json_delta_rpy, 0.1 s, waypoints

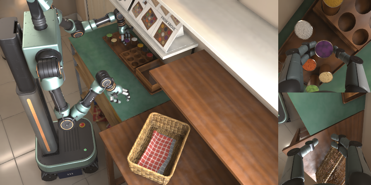R 428 -248 173, 43 7 -90, 90 0 43, 33, tips 0 -26 145, 12 25 147, -12 25 146. L 576 402 58, 19 -12 -97, -51 -86 0, 38, tips 0 28 145, 12 -28 147, -12 -28 146. Base. Camera 247 -1308 1484, 16 63 -76, 97 -22 3

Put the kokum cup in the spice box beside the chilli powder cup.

{"right": {"position": {"x": -0.2, "y": 0.3, "z": 0.1}, "grip": 0.27, "thumb": {"thumb_x": 0.0, "thumb_y": -0.1, "thumb_z": 0.0}, "index": {"index_x": 0.0, "index_y": 0.1, "index_z": -0.1}, "middle": {"middle_x": 0.0, "middle_y": 0.1, "middle_z": -0.1}}, "left": {"position": {"x": 4.6, "y": -11.9, "z": 21.5}, "rotation": {"roll": 0.0, "pitch": 0.0, "yaw": 0.4}, "grip": 0.19, "thumb": {"thumb_x": 0.0, "thumb_y": -12.7, "thumb_z": -3.2}, "index": {"index_x": 0.0, "index_y": 10.0, "index_z": -2.9}, "middle": {"middle_x": 0.0, "middle_y": 8.7, "middle_z": -2.3}}, "base": {"forward": -0.3, "left": 0.4, "turn_left": 0.0}}
